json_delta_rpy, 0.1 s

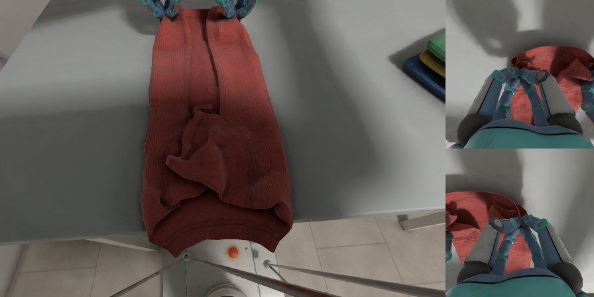R 527 -85 48, 11 -1 -99, -72 -69 -7, 2, tips 0 -7 122, 8 0 124, 0 9 122, -8 0 122. L 536 38 52, 11 0 -99, 67 -74 7, 2, tips 0 8 123, 8 0 124, 0 -7 124, -9 0 122. Base. Head -8 60. Camera 143 -9 236, 49 -7 -87, -14 -99 0

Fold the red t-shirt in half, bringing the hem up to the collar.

{"right": {"position": {"x": -6.6, "y": -1.0, "z": 5.3}, "rotation": {"roll": -0.1, "pitch": -0.3, "yaw": 0.0}, "grip": 0.00}, "left": {"position": {"x": -7.3, "y": 0.0, "z": 5.3}, "rotation": {"roll": -0.1, "pitch": -0.8, "yaw": -0.1}, "grip": 0.00}}
